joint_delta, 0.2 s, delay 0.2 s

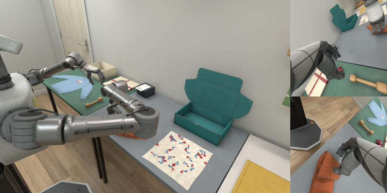R joints 76 43 -73 121 88 -73 -16, 501 -34 65, 11 -35 -93, -29 88 -36, 48, tips 13 19 134, 25 83 136, 6 82 135, -11 83 132. L joints 16 68 -1 134 75 -69 13, 543 324 173, 14 -11 -98, -78 60 -17, 56, tips 13 -14 134, 24 -86 135, 7 -87 135, -11 -87 132. Torso joints 646. Base. Camera 131 -784 724, 53 68 -51, 79 -61 1

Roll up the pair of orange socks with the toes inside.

R492468448487433480527488t501505500i500491500m500492500r500492500 L500500500501500500501499t500500500i500499500m500500500r500499500 B500500500
